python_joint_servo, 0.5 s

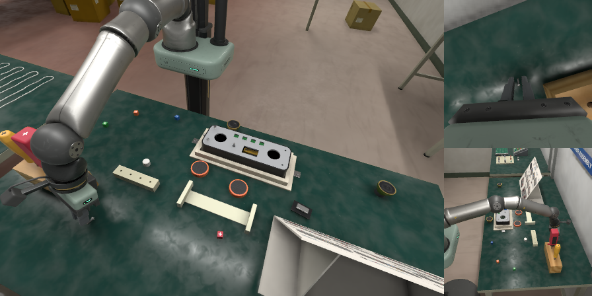R joints -18 77 -23 38 18 52 20, 810 120 37, 27 -6 -96, -24 -97 0, 16. Torso joints 544. Base. Camera 888 486 550, -63 -18 -76, -34 94 6
arm.servo_j([-0.310, 1.346, -0.393, 0.666, 0.317, 0.912, 0.341])
arm.gripper.move(0.016)
torso.move(0.544)
base.move(0.000, 0.000, 0.000)

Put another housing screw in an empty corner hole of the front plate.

arm.servo_j([-0.334, 1.322, -0.370, 0.802, 0.320, 0.801, 0.295])
arm.gripper.move(0.022)
